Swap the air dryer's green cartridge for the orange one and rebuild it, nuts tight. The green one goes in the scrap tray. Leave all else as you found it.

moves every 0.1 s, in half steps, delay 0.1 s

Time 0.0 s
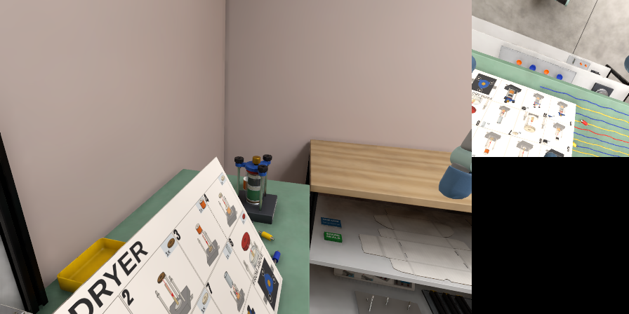C520 R563518295500600500460499408142t500418647i571541647m429541647e645486295

hold
R500494500
R502482499e502482499
R502466499e503464497
R500452500e500456497
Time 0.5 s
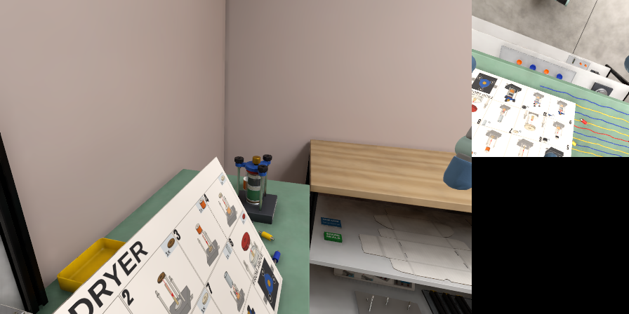C520 R564515294499600500460499408142t500418647i571541647m429541647e644485295

R498448501e495460497
R498452501e496460498
R498460501e499460498
R500460500e499460498
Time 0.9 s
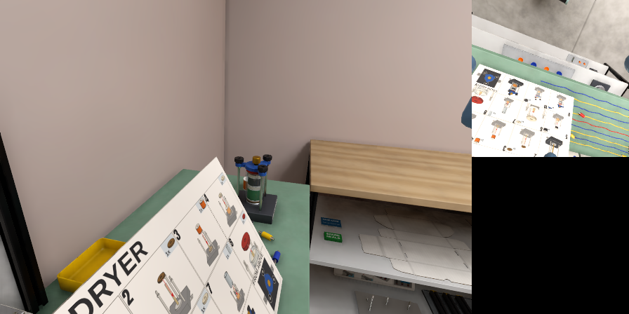C520 R563503295500600500460499408142t500418647i571541647m429541647e644474294

R500466500e502460499
R500480500e504466499
hold
R500500500
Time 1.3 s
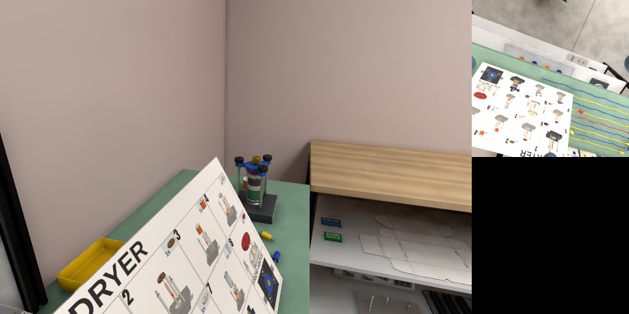C520 R563498295500600500460499408142t500418647i571541647m429541647e644468294

hold
hold
hold
B502499500
B507495500
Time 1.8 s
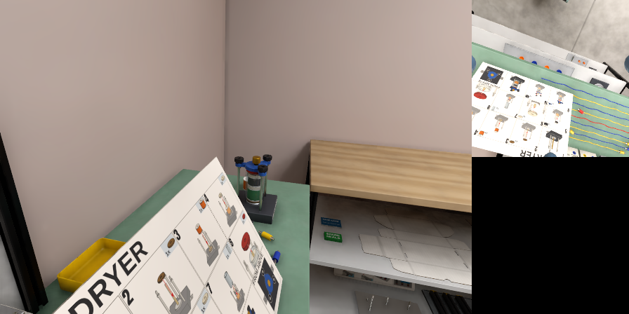C520 R563499295500600500460499408142t500418647i571541647m429541647e644467294

B515490500
B523485500
B530480499
B537475499
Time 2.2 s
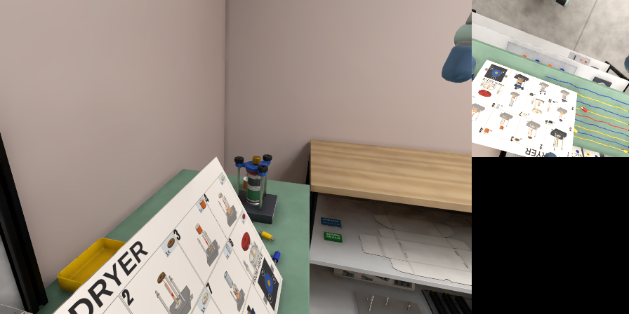C520 R559499302499600500460500408142t500418647i571541647m429541647e638467304

B542472500
B546469500
B550466499
B553464499
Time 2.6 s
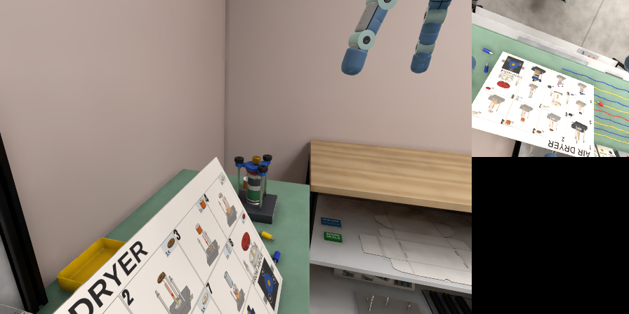C520 R548499318499600500460500408142t500418647i571541647m429541647e629467318

B553464499
B554464499
B554464499
B551466500
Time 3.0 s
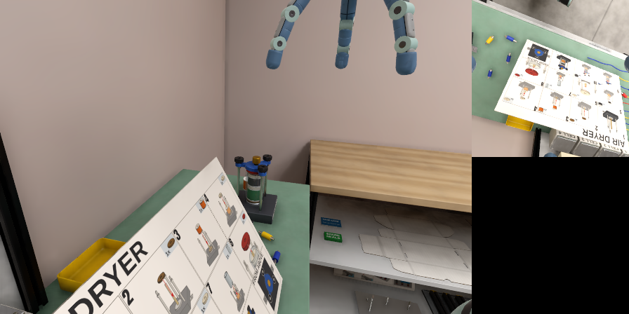C520 R531499346499600500460499408142t500418647i571541647m429541647e610467348

B548468500
B543471499
B538475499
B533478500
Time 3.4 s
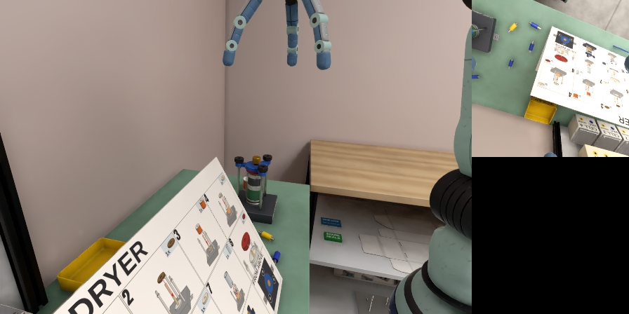C520 R519499365500600499460499408142t500418647i571541647m429541647e600467364

B526483500
B518488500
B510493500
hold
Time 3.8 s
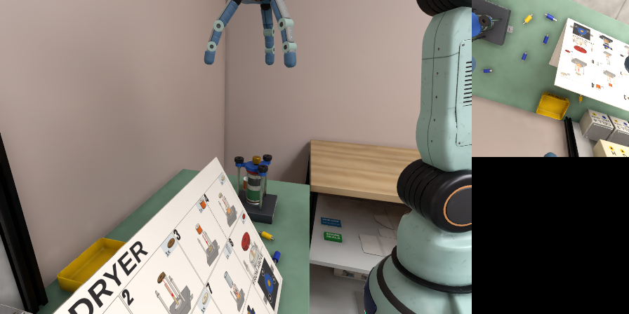C520 R511499377500600499460499408142t500418647i571541647m429541647e593467375

hold
hold
hold
hold
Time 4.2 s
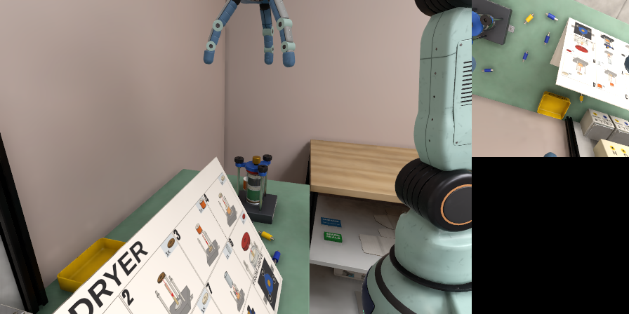C520 R511499377500600500460499408142t500418647i571541647m429541647e592467376

hold
hold
hold
B503504509
B507512525
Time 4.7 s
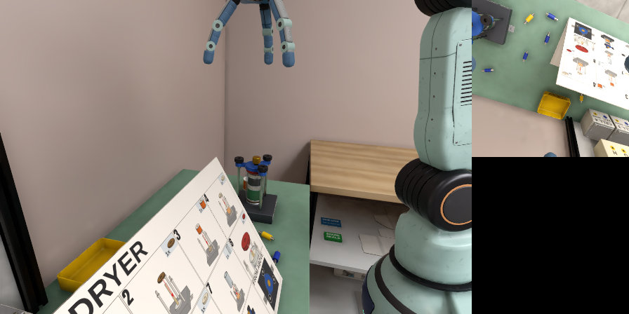C520 R511499377500600500460499408142t500418647i571541647m429541647e592467376

B512519541
B514522547
B512520542
B507513525
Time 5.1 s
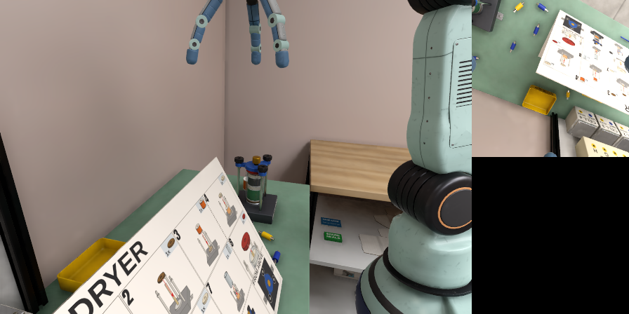C520 R504499364500600500470499405142t500418647i571541647m429541647e585467371

hold
hold
hold
hold
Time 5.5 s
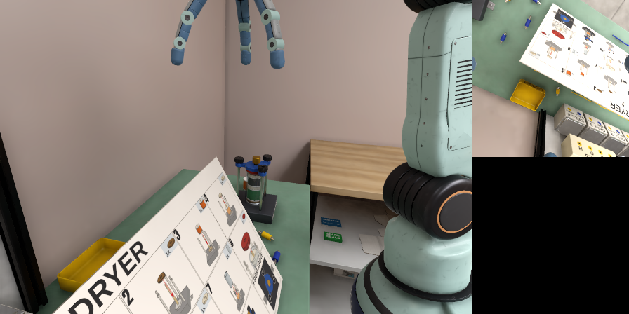C520 R502499357500600500474500403142t500418647i571541647m429541647e582467368

hold
hold
hold
R502508511500510500500t500505500i495497500m505497500
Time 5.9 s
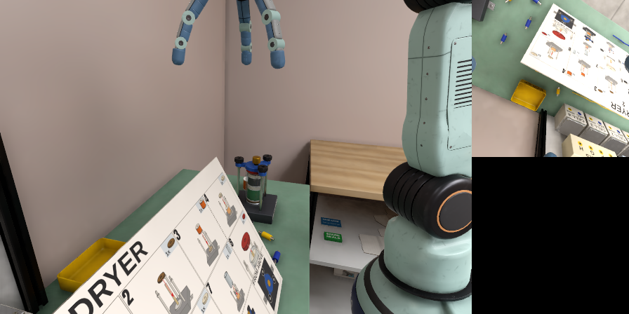C520 R502499358500600499474499404142t500418647i571541647m429541647e583467369

R503518524500524500500t500512500i490494500m510494500
R509536549500548500500t500511500i490494500m510494500
R515552569500570500500t500509499i491495499m509495499
R517564584500584500500t500506500i491495500m509495500
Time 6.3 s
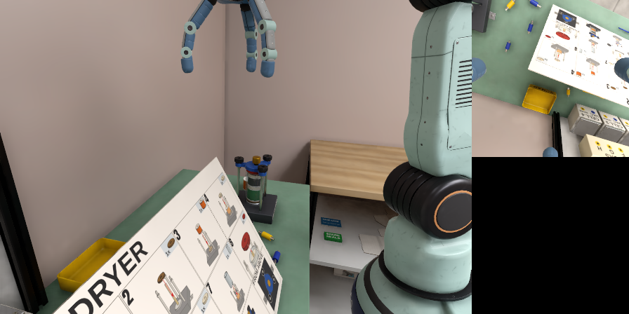C520 R503505365500600499449499414123t500430647i560535647m440535647e588467368

R518572593502592499500t500505500i490495500m510495500
R518574593502594499500t500506500i490494500m510494500
R517574595503596501500t500507500i490494500m510494500
R519572594503596501500t500508500i490494500m510494500
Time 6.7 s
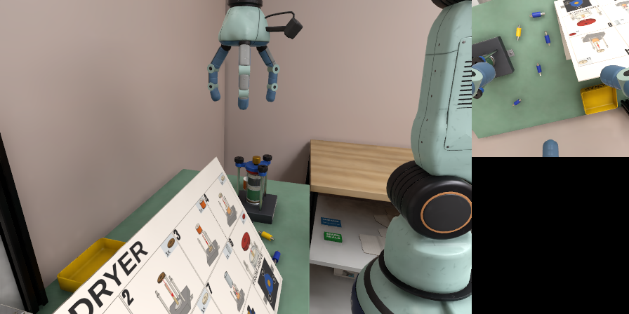C520 R507518382500600499409499458103t500437647i550529647m450529647e591466366

R519574594502596499500t500508500i490494500m510494500
R517576595502596499500t500508500i491495500m509495500
R516574594503596498500t500509500i496498500m504498500
R516574594504596500500t500509500i496498500m504498500
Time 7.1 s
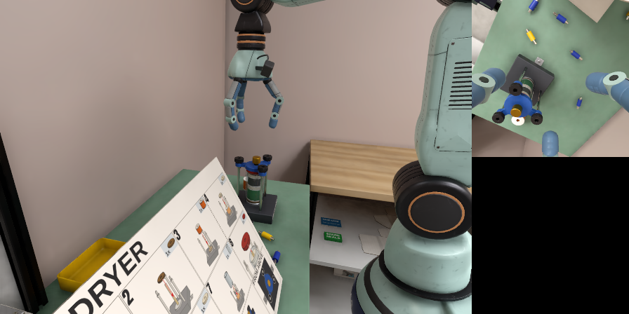C520 R510534403500600498404500529079t500447647i538522647m462522647e588467365

R515574592503594501500t500507500i499499500m501499500
R516568586503588501500t500508499i486492497m514492497
R515560578503578498500t500504500i499499500m501499500
R509544556502556499500t500511498i489493497m511493497
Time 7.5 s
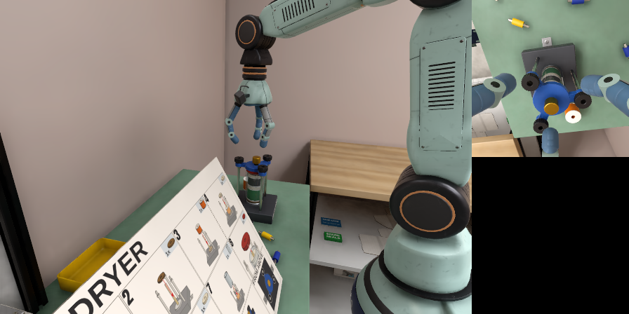C520 R514550423500600499446501584064t500457647i533519646m467519646e579468369

R504528533503534501500t500501500i505503501m495503501
R502514515503516501500i505503501m495503501
hold
hold
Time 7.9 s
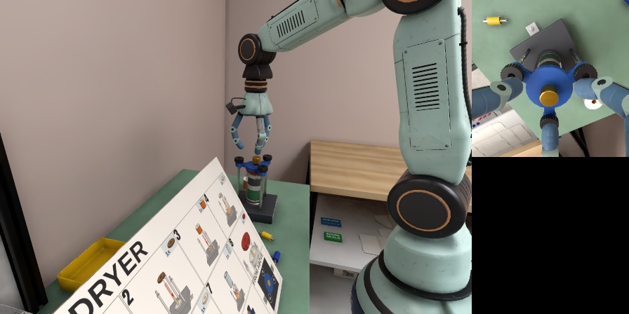C520 R516557431500600500473500596058t500461646i531518646m469518646e575469374

hold
R501486497500506500500
R501474497500518500500t500505500i495497500m505497500
R505478492500548500500t500511500i489494500m511494500
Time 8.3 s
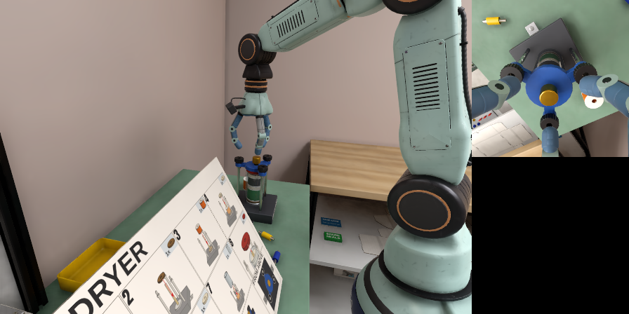C520 R516556431500600500475500597063t500460646i534520647m466520647e576469373

R509490487500580500500t500511500i489494500m511494500
R510502486500594500500t500511501i489494500m511494500
R510506486500598500500t500511501i490494500m510494500
R509508485500600500500t500507500i495497500m505497500
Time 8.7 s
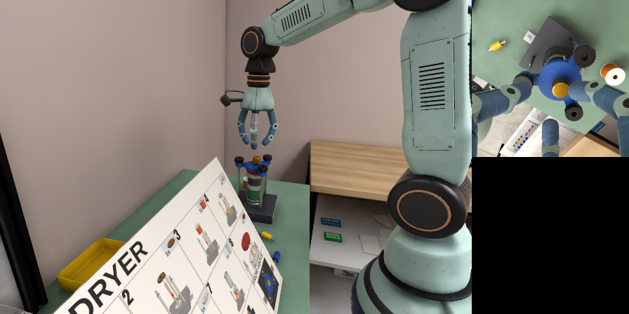C520 R517553429500600500526500597038t500472647i523513647m477513647e578468371

R509508485500598500500t500506500i496497500m505497500
R509508485500598500500t500508497i491495496m510495496
R509508485500600500500t500501499i498499499m502499499
R510508486500598500500t500499500
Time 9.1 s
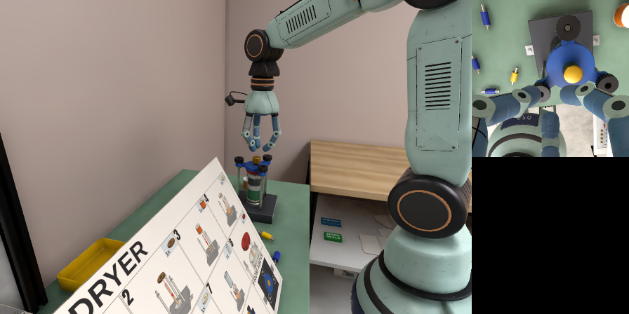C520 R519555425499600500590501544015t500484646i513508645m487508645e581468368

R510508486500598500500i503502502m497502502
R509510485500598500500t500500501m498501501
R508514486500590500500
R508520490500564500500
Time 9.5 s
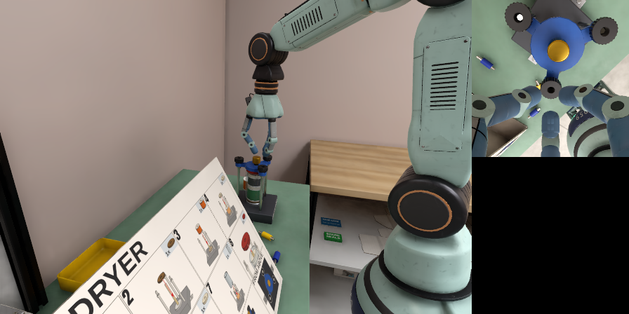C520 R521557423499600500598501481020t500482646i516509647m485509647e582467367

R504524495500534500500
R502518499500514500500
R500506500
hold
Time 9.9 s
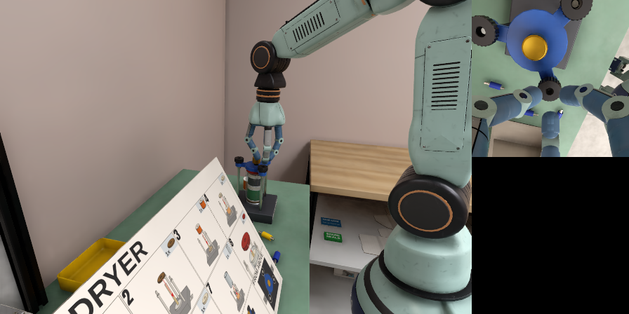C520 R522562421499600500587501451020t500482647i516509647m484509646e583467367

hold
R500510500
R500522500
R499524498
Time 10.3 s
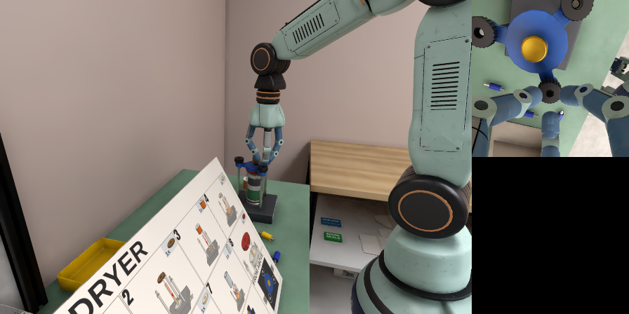C520 R522564421499600500587501451020t500482647i516509647m484509646e582467367

R499520498
R500512500
hold
hold
R500504500500474500500
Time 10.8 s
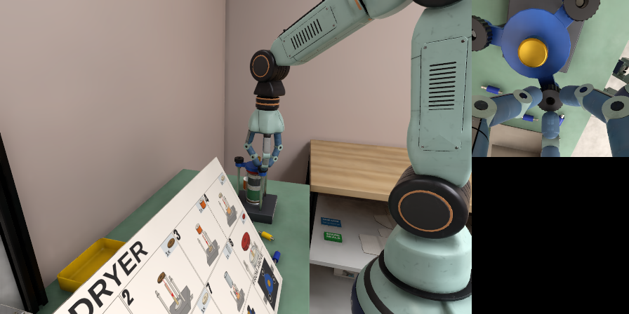C520 R522566421499600500587501451020t500482647i516509647m484509646e581468368

R500504500500450500500
R500504500502442499500t500499500i500499499
R500504500502436499500
R500504500499414498500
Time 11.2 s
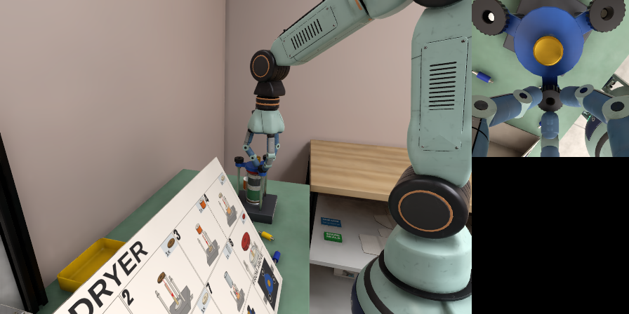C520 R522566421499600501598501478020t500482646i515510647m484509646e581468368

R500504500499394498500i500498500
R500504500500382500500
R500504500500380500500m501500500
R500504500500380500500i500498500
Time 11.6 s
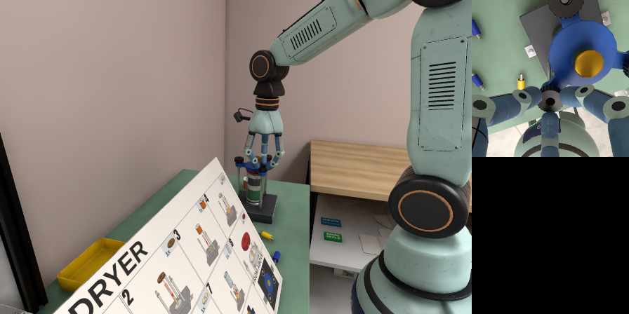C520 R522566421499600500581501559021t500482646i516510646m484509646e581468368

R500504500500380500500
R500504500500380500500
R500504500502380499500m502500501
R500504500502378499500t500499501i500497501
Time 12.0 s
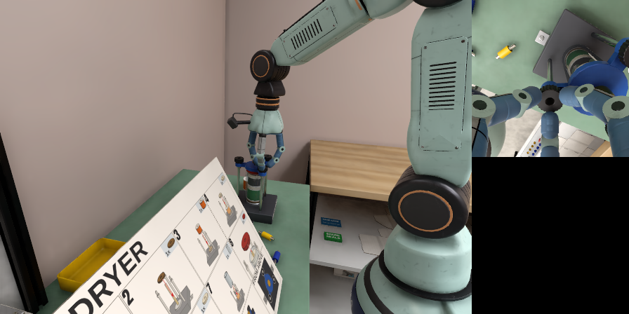C520 R522566421499600500517500599021t500482646i516510646m484509646e581468368

R502504499499380498500i500497500
R500504500499380498500
R500504500500380500500
R502504499500380500500m501501499
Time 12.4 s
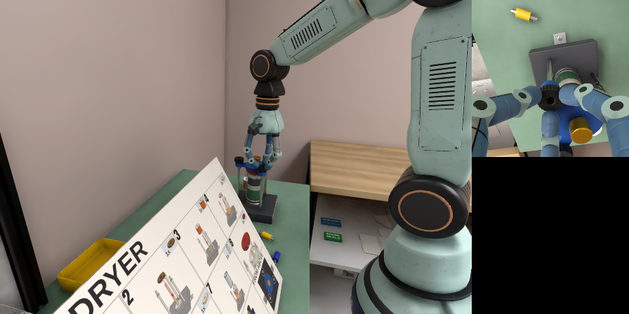C520 R522566421499600500425499567020t500481647i516509647m485509647e581468368

R502504499502380499500
R500504500501382497500
R500504500499380498500t500501500
R500504500500380500500i499498499
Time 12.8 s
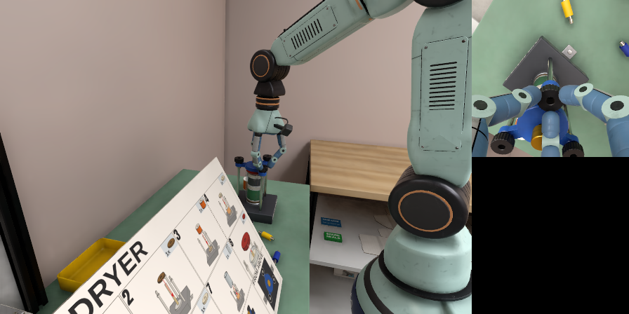C520 R522566421499600500401499483021t500481647i516509647m485509647e581468368

R502504499500380500500
R502504499502380499500m501500500
R500504500502380499500i499498500
R500504500500380500500
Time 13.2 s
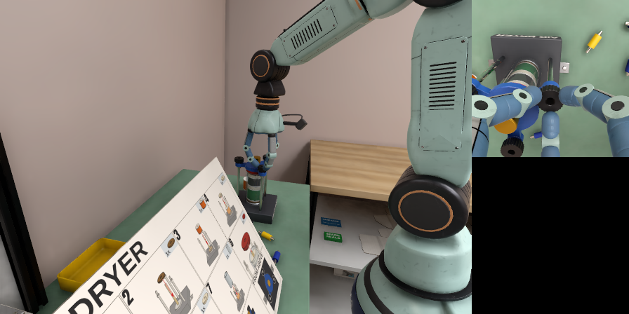C520 R522566421499600501451500413021t500482647i516509646m484509647e581467368

R500504500499380498500
R500504500502382499500
R500504500500388500500
R500504500500430500500
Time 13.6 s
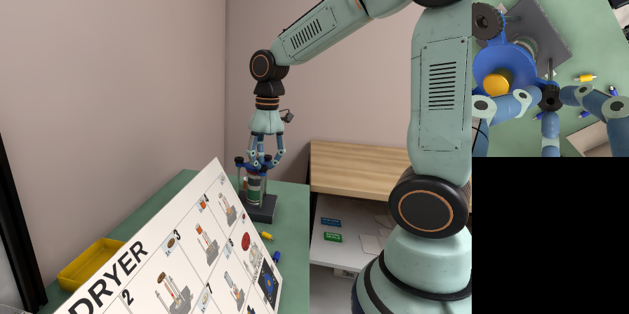C520 R522566421499600500527501404021t500482647i516509647m484509647e581468368

Rt500501499
R500504500500494500500
hold
Ri499498499
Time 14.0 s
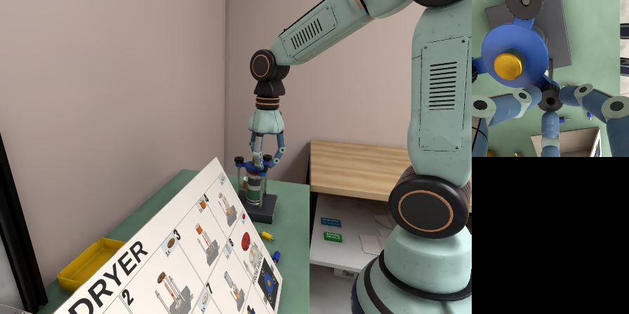C520 R522566421499600500556501417021t500482646i516509647m484509647e581468368

Rt500498500i501499499m499501499
R500498500i502499499
R500494500500508500500t500498500
R500494500500550500500i501500500m499501500
R500496500500594500500i501502501m499501501
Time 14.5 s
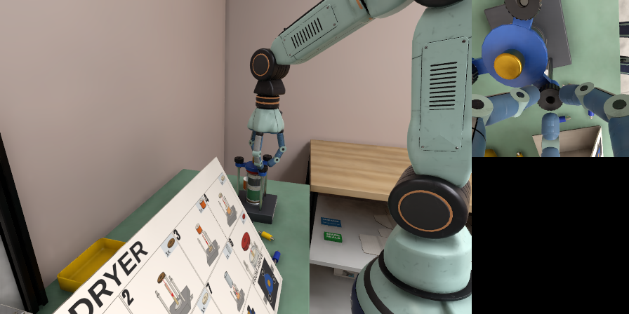C520 R522565421499600500542501409024t500479646i517508646m483510646e582467367

R500498500500616500500m499500501
R500500500500618500500
R500500500500618500500
R500500500498618501500
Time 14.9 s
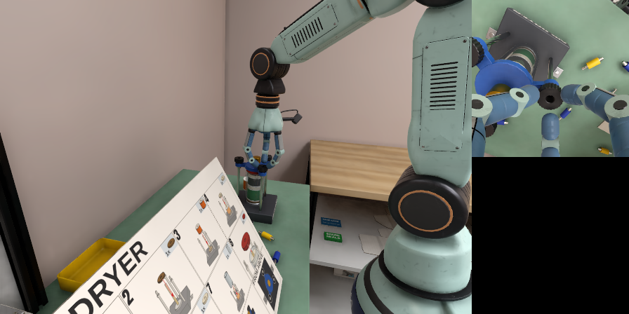C520 R522565421499600501467500405025t500479646i518510647m482510647e582467367

R500500500498618501500
R500500500500620500500
R500500500500620500500
R500500500500618500500
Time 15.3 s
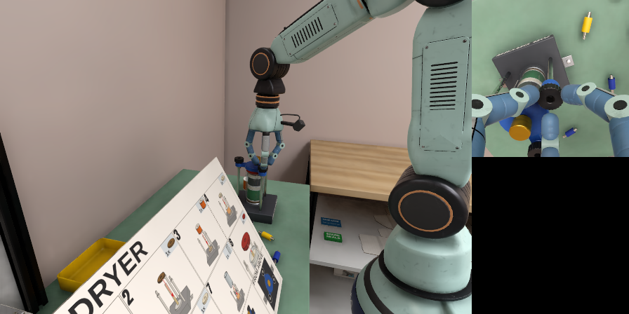C520 R522565421499600501403499477025t500479646i518510647m482510647e582467367

R500500500498618501500
R500500500498618501500
R501500502500618500500
R500500500500620500500
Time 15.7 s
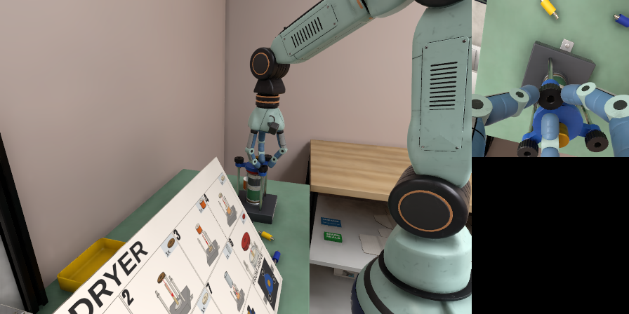C520 R522565421499600500415499552025t500479646i518510647m482510647e582467367

R500500500500618500500
R500500500500618500500t500501500i499500500m501500500
R500500500501616502500t500506498i492495496m508495496
R500500500501618502500t500502500i498499500m502499500
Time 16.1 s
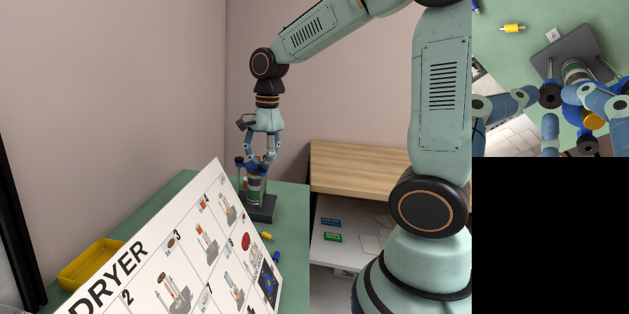C520 R522565421499600500498500600021t500481646i516509646m484509646e582467367

R500500500498620501500t500507497i490494495m510494495
R500500500498618501500t500498501i502501501m498501501
R500500500500620500500t500498502i503502502m497502502
R500500500500618500500t500497502i505503503m495503503
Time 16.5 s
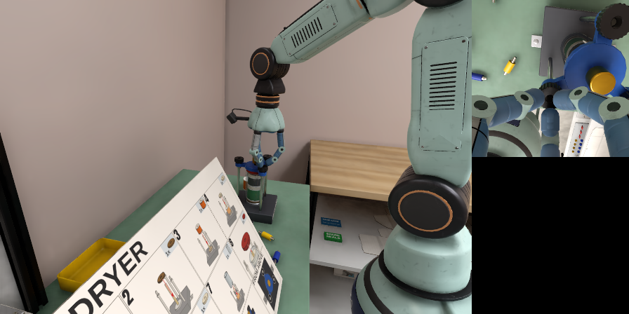C520 R522565421499600500577501564016t500483646i513507645m487507645e582467368

R500500500500618500500
R500500500500620500500
R500500500500618500500
R500502500500612500500
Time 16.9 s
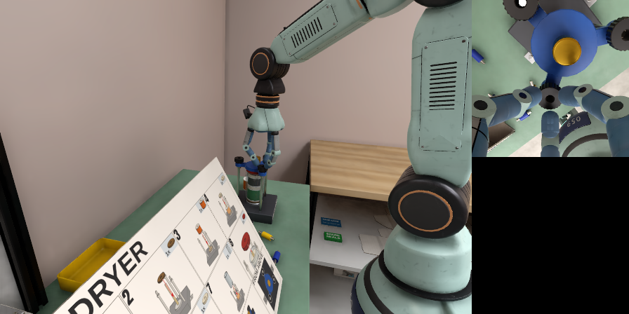C520 R522565421499600500600501491020t500482647i515509647m485509647e581467368

R500506500500570500500
R499510498500516500500
R499508498500454500500
R500506500500406500500
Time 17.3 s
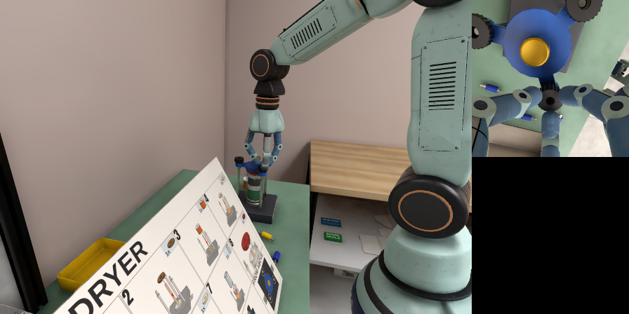C520 R522566421499600500594501465019t500482646i515509647m485508646e581468368

R500506500500384500500
R500506500502378499500
R500504500502378499500m499501501
R500504500500378500500
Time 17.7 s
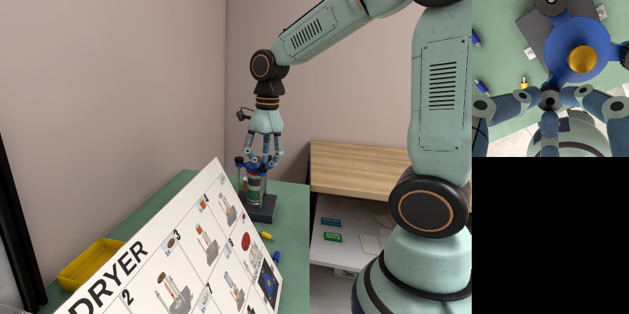C520 R522566421499600501592500539020t500482646i515509647m485508646e581468368

R500506500500378500500
R500506500500378500500m499502501
R500504500499380498500i501499500
R500504500499380498500
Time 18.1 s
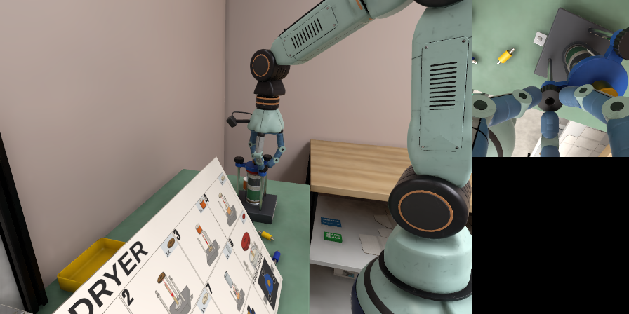C520 R522566421499600500516500599020t500482646i515509647m484509646e581468368

R500506500500380500500
R502504499500378500500
R502504499500380500500
R500506500500378500500
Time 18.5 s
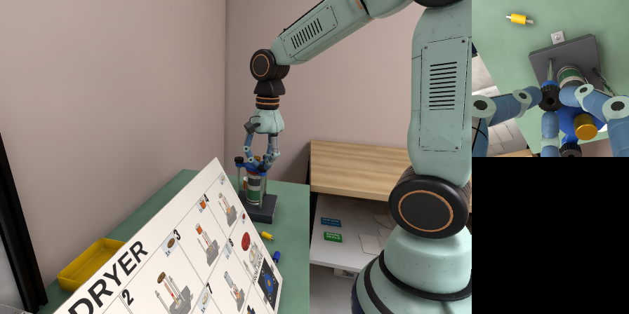C520 R522566421499600500442499582020t500482646i516510646m484509647e581468368

R500504500502378499500
R500504500502378499500
R500506500499380498500i501498500
R500504500499380498500
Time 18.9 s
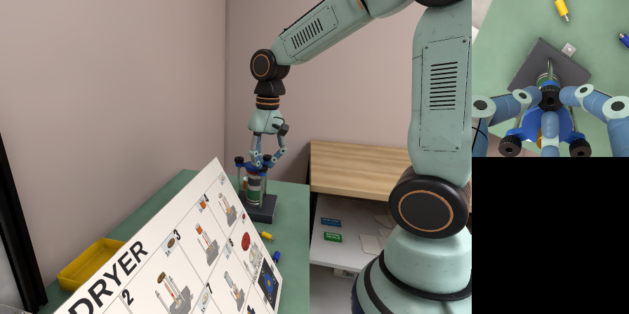C520 R522566421499600500400499495020t500482646i515510646m484509647e581467368

R500504500500378500500
R500504500500378500500
R500504500502378499500m500502501
R500504500502380499500
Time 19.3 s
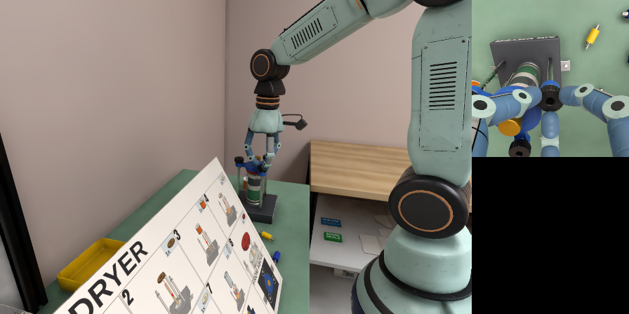C520 R522566421499600500442500419020t500482647i516509646m484509647e581467368

R500504500500380500500t500500501
R500504500499378498500
R500504500502378499500
R500506500502386499500
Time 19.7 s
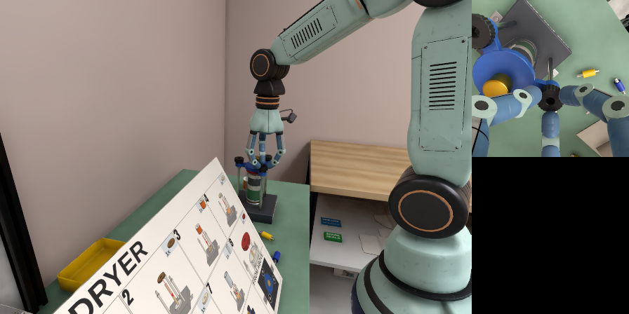C520 R522566421499600500515500401020t500482647i516509646m485509647e581468368

R502506499500426500500
Rt500500499
hold
Ri500499500m499501500
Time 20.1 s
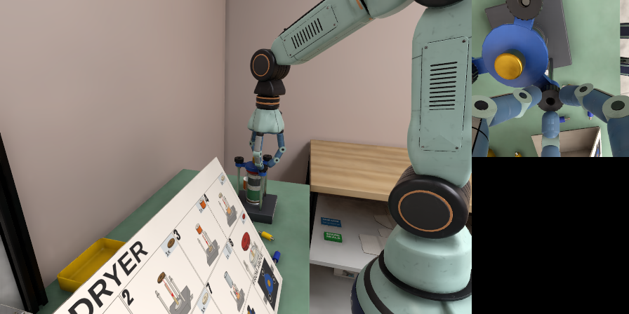C520 R522566421499600500555501416021t500481646i516509646m485509647e581467368

R500504500t500498500i502500501m497503500
R500498500t500497500m496503500
R500494500500506500500i502501501
R500494500500548500500t500499500i502501500m499500500
R500498500500592500500i500501499m501499500
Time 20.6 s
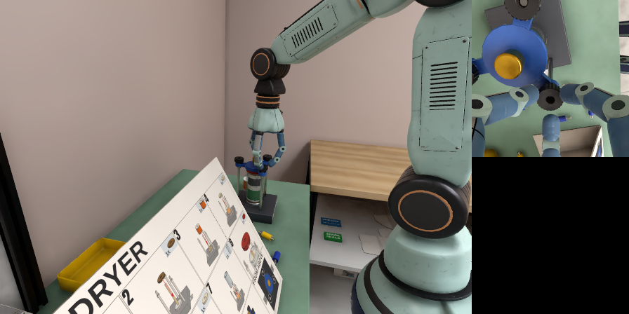C520 R522565421499600500549501413026t500479647i518509647m481512647e582467367

R500500500500614500500t500501500
R500500500500620500500
R500500500500618500500
R500500500498618501500
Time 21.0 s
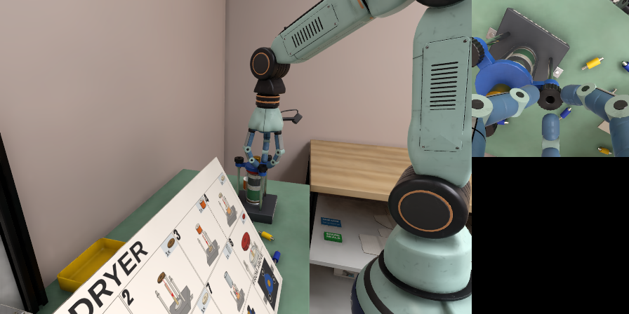C520 R522565421499600501457500410025t500480646i517510646m482511647e582467367

R500500500498618501500
R500500500500620500500
R500500500500620500500
R500500500498618501500
